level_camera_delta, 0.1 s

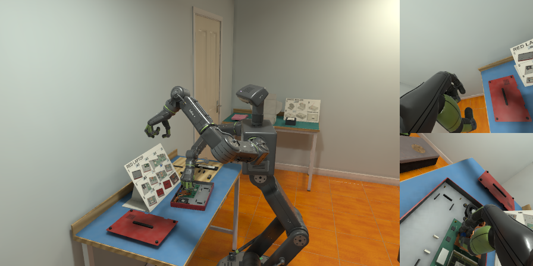R -64 834 1548, -1 100 0, -24 0 -97, 4, tips 15 36 124, 24 55 126, 7 55 125, -10 42 58, -21 42 52. L -184 373 1159, 1 100 -1, 100 -1 -2, 18, tips 17 -23 106, 17 -70 108, 6 -43 74, -10 -40 66, -22 -39 60. Base. Camera 877, 0 29 96, 100 0 0

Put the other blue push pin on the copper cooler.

R499501500500500500496t501506498i499497499m500498499r500499501l500500500 L500500500500500500501t500500501i500500500m500500500r500500500l500500500
